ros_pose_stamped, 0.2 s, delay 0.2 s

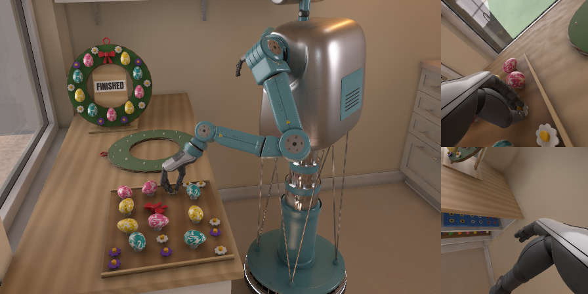R 442 -203 201, 0 0 -100, 100 0 0, 96, tips 15 -12 123, 21 106 124, 4 106 125. L 203 536 31, 4 8 -100, -44 -89 -9, 5, tips 14 -36 124, 24 -55 126, 6 -57 125. Base. Camera -621 1267 719, 58 -69 -44, -77 -64 -1
right_pose: {position: {x: 0.4421, y: -0.2028, z: 0.2014}, orientation: {x: 0.707, y: 0.707, z: 0.000, w: 0.000}}
right_gripper: {position: 0.0960}
right_thumb: {thumb_x: 0.0150, thumb_y: -0.0120, thumb_z: 0.1231}
right_index: {index_x: 0.0212, index_y: 0.1056, index_z: 0.1242}
right_middle: {middle_x: 0.0040, middle_y: 0.1063, middle_z: 0.1253}
left_pose: {position: {x: 0.2030, y: 0.5361, z: 0.0307}, orientation: {x: -0.973, y: 0.228, z: -0.010, w: 0.042}}
left_gripper: {position: 0.0052}
left_thumb: {thumb_x: 0.0145, thumb_y: -0.0355, thumb_z: 0.1243}
left_index: {index_x: 0.0240, index_y: -0.0545, index_z: 0.1256}
left_middle: {middle_x: 0.0062, middle_y: -0.0569, middle_z: 0.1253}
base: {forward: 0.0000, left: 0.0000, turn_left: 0.000}

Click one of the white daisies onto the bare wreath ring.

right_pose: {position: {x: 0.4422, y: -0.2027, z: 0.2017}, orientation: {x: 0.707, y: 0.707, z: 0.000, w: 0.000}}
left_pose: {position: {x: 0.2331, y: 0.5055, z: 0.0785}, orientation: {x: -0.963, y: 0.266, z: -0.008, w: 0.035}}
left_gripper: {position: 0.0000}
left_thumb: {thumb_x: 0.0156, thumb_y: -0.0422, thumb_z: 0.1221}
left_index: {index_x: 0.0229, index_y: -0.0498, index_z: 0.1245}
left_middle: {middle_x: 0.0061, middle_y: -0.0526, middle_z: 0.1242}
